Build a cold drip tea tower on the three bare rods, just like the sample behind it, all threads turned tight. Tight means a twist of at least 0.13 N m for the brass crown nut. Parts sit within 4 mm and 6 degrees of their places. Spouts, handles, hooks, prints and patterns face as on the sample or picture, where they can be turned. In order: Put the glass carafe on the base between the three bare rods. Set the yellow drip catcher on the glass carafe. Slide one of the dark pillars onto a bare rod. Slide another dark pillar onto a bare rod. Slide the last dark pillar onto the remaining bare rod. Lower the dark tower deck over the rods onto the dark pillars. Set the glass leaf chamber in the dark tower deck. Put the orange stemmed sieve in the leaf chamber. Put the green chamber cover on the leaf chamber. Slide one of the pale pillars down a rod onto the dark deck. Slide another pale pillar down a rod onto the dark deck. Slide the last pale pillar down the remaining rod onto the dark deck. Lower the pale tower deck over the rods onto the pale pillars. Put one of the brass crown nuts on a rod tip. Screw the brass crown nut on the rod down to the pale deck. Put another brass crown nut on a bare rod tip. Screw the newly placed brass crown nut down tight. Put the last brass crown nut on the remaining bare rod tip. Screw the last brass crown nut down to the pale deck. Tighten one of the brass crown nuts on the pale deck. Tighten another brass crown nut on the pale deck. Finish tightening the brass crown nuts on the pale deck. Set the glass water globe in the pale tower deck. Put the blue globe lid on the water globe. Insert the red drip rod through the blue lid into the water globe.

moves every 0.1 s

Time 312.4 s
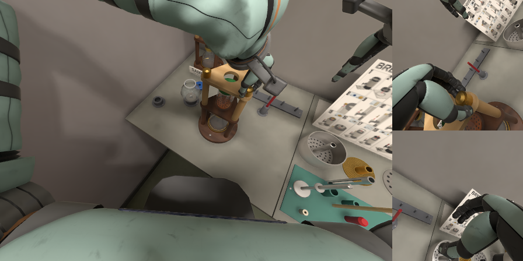C565 R581551313500600500580500560045t512511604i520568605m506568605e617499249 L528559308500600500425500433021t513478605i520444605m505445605e438504305 E504555

Lt500495500i501500500m500505500
Lt500498500m500503500
Lt501487496i499507498m500505497
Lt502477491i498513496m500510495
hold
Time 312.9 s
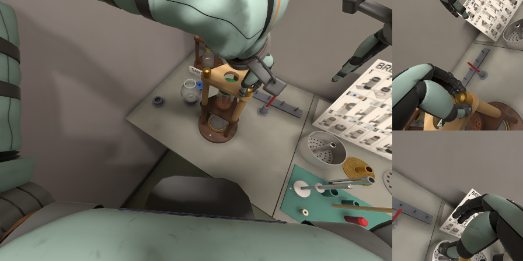C565 R581551313500600500580500560045t512511604i520568605m506568605e617499249 L528559307500600500425500433016t513475604i520446605m505447605e438504305 E504555

L499498498500503500500t503476491i498512496m499512495
L499498498500508500500
L499498499500511500500
L499498499500512500500e494516507
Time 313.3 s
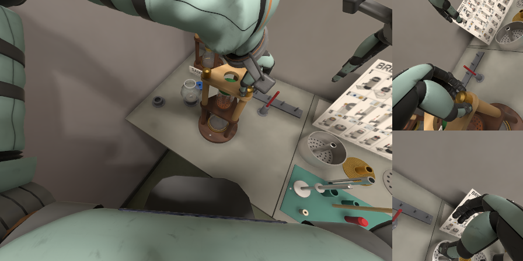C565 R581551313500600500580500560045t512511604i520568605m506568605e617499249 L528559307500600500418500443015t514475604i520446605m504448605e436506306 E504555

L499498498500513500500
L499499498500513500500t500475489i498513495m501511494
L500499498500512500500t500472487i498516494m501513493
L500498497500512500500t499469485i498517494m500514493
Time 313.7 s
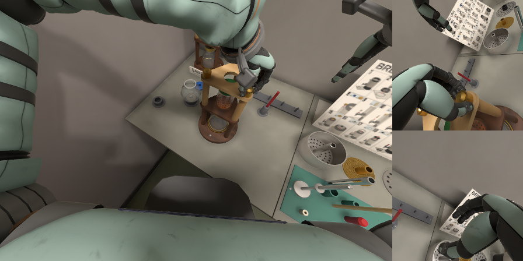C565 R581551313500600500580500560045t512511604i520568605m506568605e618499248 L528559308500600500408500460015t516475604i520446605m505448605e434513309 E504555

L500498497500510500500t499468483i498518493m499515492
hold
hold
hold
Lt498476489i497514495m502511494
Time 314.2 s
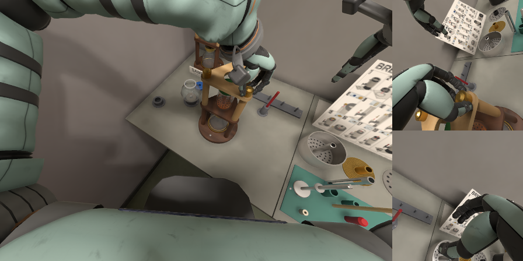C565 R581551313500600500580500560045t512511604i520568605m506568605e618499249 L528559307500600500406500466014t516474604i521446605m502449604e433515310 E504555

L500498498500501500500t499491498i499505499m501504499
Lt500501500i500499500m500499500
Lt500501500i501499500m499498500
Lt500501500i501498500m499498500
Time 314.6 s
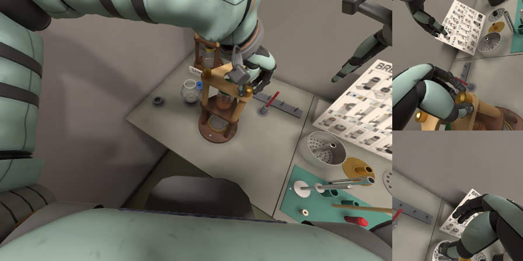C565 R581551313500600500580500560045t512511604i520568605m506568605e617499249 L528559307500600500406500467018t516477604i520444605m502448605e433515310 E504555

Lt500501500i500497500m500498500
Lt500505500i500494500m500494500
Lt498508500i500494500m502489500
Lt498507500m502491501
Lt498504500m503495501
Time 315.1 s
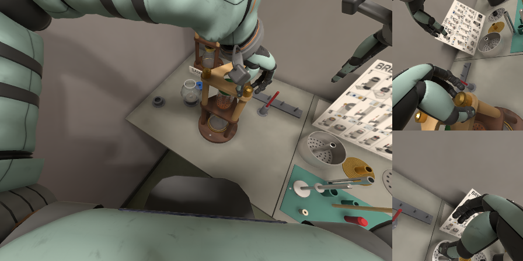C565 R581551313500600500580500560045t512511604i520568605m506568605e617499249 L528559307500600500406500467032t515483604i521438605m503438605e433515310 E504555

Lt498501500i499499500
Lm502500500
L498497499
L498491499
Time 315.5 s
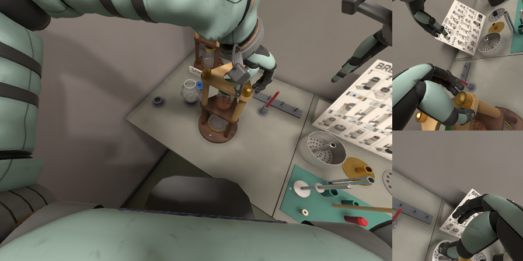C565 R581551313500600500580500560045t512511604i520568605m506568605e617499249 L528559307500600500406500466035t513484604i520437605m505437605e433515310 E504555

L499485499
L499483499
L499484498
L499490499
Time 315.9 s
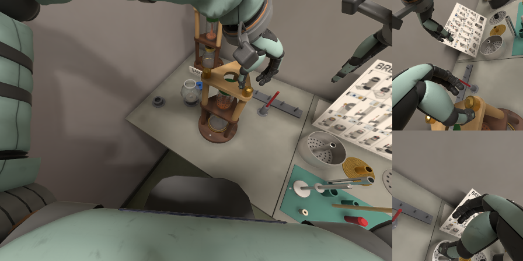C565 R581551313500600500580500560045t512511604i520568605m506568605e617499249 L528552307500600500406500467035t513484604i520437605m505437605e433511308 E504555

hold
hold
hold
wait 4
L498496498500496500500
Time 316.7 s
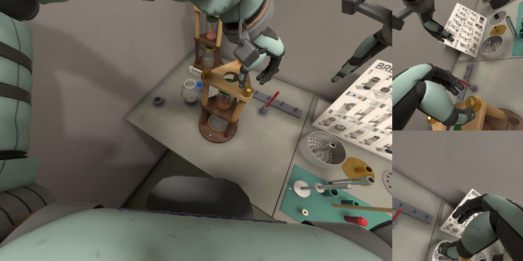C565 R581551313500600500580500560045t512511604i520568605m506568605e617499249 L528552307500600500406500466035t513484604i520437605m505437605e433511308 E504555

L497492497500493500500
L498488498500493500500
L500487499500494500500
L501497500500496500500
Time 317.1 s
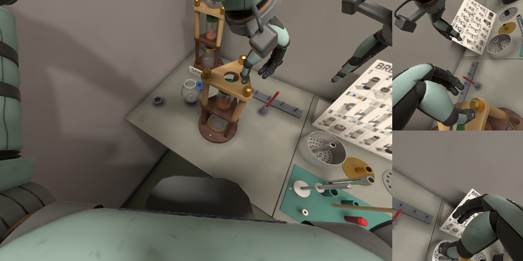C565 R581551313500600500580500560045t512511604i520568605m506568605e617499249 L528548307500600500410500456035t513484604i520437605m505437605e433506306 E504555

L501509500500498500500
L500516499
L499519499
L498517499
